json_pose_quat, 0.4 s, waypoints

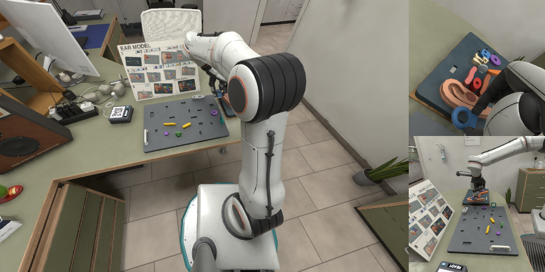R 642 70 100, -1 0 -100, 23 -97 0, 11, tips 21 44 176, 22 89 178, 10 64 89, -14 60 80, -31 60 72. Camera 13 157 602, 56 0 -83, 0 -100 0
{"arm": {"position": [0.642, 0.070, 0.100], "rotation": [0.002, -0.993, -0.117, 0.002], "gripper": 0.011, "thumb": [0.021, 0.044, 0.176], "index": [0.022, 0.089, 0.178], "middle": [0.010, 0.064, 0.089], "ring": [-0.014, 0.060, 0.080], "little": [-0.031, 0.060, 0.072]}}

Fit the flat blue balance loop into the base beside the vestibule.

{"arm": {"position": [0.700, -0.069, 0.100], "rotation": [-0.003, -0.993, -0.116, -0.001], "gripper": 0.000, "thumb": [0.023, 0.054, 0.174], "index": [0.023, 0.081, 0.176], "ring": [-0.014, 0.060, 0.079], "little": [-0.031, 0.060, 0.073]}}
